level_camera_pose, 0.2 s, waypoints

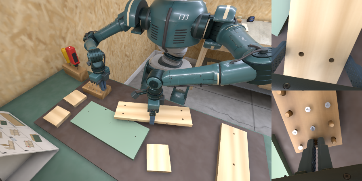R -197 515 557, 0 100 0, 48 0 88, 6. L 71 524 384, 1 100 -1, 14 1 99, 100. Base. Camera 1429, -1 70 72, 100 2 0
R451629389500600500548500588006 L518631346501600499514501599100 B500500500

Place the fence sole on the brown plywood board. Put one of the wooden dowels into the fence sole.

R451629389500600500548500588000 L509632355500600499538500592086
